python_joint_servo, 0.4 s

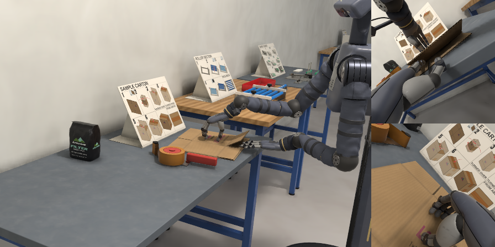R joints 30 15 -37 84 9 -62 31, 626 -102 811, 10 2 -99, 99 13 11, 42, tips 16 17 125, 21 74 125, 4 74 125, -12 75 122, -27 77 109. L joints -3 5 -59 95 -58 -56 71, 396 -69 743, 44 -6 -90, -89 12 -44, 47, tips 73 -84 71, 27 -144 97, 2 -149 108, -18 -144 98, -38 -123 85. Torso joints 725. Base. Camera 373 1938 1446, 18 -95 -27, -98 -20 7
right.servo_j([0.528, 0.267, -0.654, 1.470, 0.159, -1.081, 0.536])
right.gripper.move(0.042)
right.move_thumb(0.016, 0.017, 0.125)
right.move_index(0.021, 0.074, 0.125)
right.move_middle(0.004, 0.074, 0.125)
right.move_ring(-0.012, 0.075, 0.122)
right.move_little(-0.027, 0.077, 0.109)
left.servo_j([-0.057, 0.084, -1.031, 1.663, -1.009, -0.980, 1.236])
left.gripper.move(0.047)
left.move_thumb(0.073, -0.084, 0.071)
left.move_index(0.027, -0.144, 0.097)
left.move_middle(0.002, -0.149, 0.108)
left.move_ring(-0.018, -0.144, 0.098)
left.move_little(-0.038, -0.123, 0.085)
torso.move(0.725)
base.move(0.000, 0.000, 0.000)

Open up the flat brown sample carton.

right.servo_j([0.519, 0.267, -0.657, 1.462, 0.153, -1.069, 0.538])
right.gripper.move(0.050)
right.move_thumb(0.015, 0.010, 0.125)
left.servo_j([-0.038, 0.069, -1.021, 1.597, -1.018, -0.947, 1.272])
left.gripper.move(0.048)
left.move_thumb(0.072, -0.084, 0.072)
left.move_index(0.027, -0.143, 0.097)
left.move_middle(0.004, -0.153, 0.102)
left.move_ring(-0.017, -0.144, 0.098)
